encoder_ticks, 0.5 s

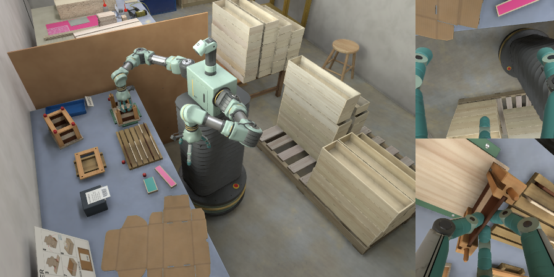R joints 83 68 -82 110 -124 106 108, 445 -364 112, 5 8 -100, 18 98 9, 11, tips 0 -9 146, 13 8 147, -13 8 148. L joints 128 65 -99 111 -117 137 -79, 382 354 319, 0 0 -100, 24 -97 0, 142, tips 0 82 147, 71 -41 147, -71 -41 147. Torso joints 308. Base. Camera 911 1228 1444, -40 -57 -72, -82 58 0
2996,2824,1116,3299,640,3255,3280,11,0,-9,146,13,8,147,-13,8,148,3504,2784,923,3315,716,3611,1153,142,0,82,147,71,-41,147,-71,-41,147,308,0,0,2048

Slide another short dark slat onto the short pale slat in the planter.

2996,2823,1116,3299,640,3255,3279,39,0,-29,144,26,15,146,-26,15,146,3504,2784,923,3315,716,3610,1153,142,0,82,147,71,-41,147,-71,-41,147,308,0,0,2048
